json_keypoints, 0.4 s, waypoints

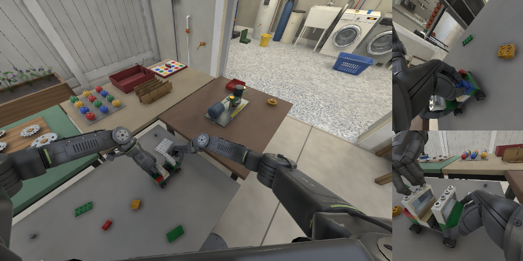R 477 86 812, -50 50 -71, 71 70 -1, 40, tips 13 3 105, 13 74 106, 5 38 53, -9 36 47, -18 35 43. L 419 176 852, 11 -11 -99, 69 73 -1, 11, tips 13 -28 104, 20 -51 105, 5 -51 105, -9 -36 47, -18 -35 42. Base. Head -4 49. Camera 132 -5 1434, 65 -5 -75, -7 -100 0
{"right": {"points": [536.8, 26.3, 896.8, 455.4, 65.2, 812.1, 498.5, 107.6, 811.7], "thumb": [12.9, 2.8, 104.9], "index": [12.9, 74.0, 105.9], "middle": [5.3, 37.8, 52.8], "ring": [-8.8, 36.0, 46.6], "little": [-18.3, 34.7, 42.5]}, "left": {"points": [406.6, 189.9, 970.4, 430.1, 187.7, 851.7, 408.8, 165.3, 851.9], "thumb": [13.3, -27.7, 104.2], "index": [20.1, -51.1, 105.1], "middle": [4.8, -51.3, 104.6], "ring": [-8.7, -36.0, 46.6], "little": [-18.4, -35.5, 42.4]}, "base": [0.0, 0.0, 0.000], "head": [-0.074, 0.852]}

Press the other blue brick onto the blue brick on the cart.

{"right": {"points": [536.0, 25.1, 896.9, 460.7, 70.1, 811.9, 493.5, 101.8, 811.8], "thumb": [14.4, 15.8, 104.9], "index": [13.6, 61.0, 105.7], "middle": [5.3, 37.5, 53.1], "ring": [-8.6, 35.8, 46.7], "little": [-17.7, 33.9, 43.2]}, "left": {"points": [407.5, 189.6, 965.3, 427.4, 184.3, 846.7, 413.5, 169.9, 846.7], "thumb": [14.8, -41.3, 99.9], "index": [18.7, -43.7, 102.5], "middle": [5.1, -45.2, 102.3], "ring": [-9.0, -35.4, 47.3], "little": [-18.1, -35.5, 42.4]}, "base": [0.1, -0.2, 0.000]}
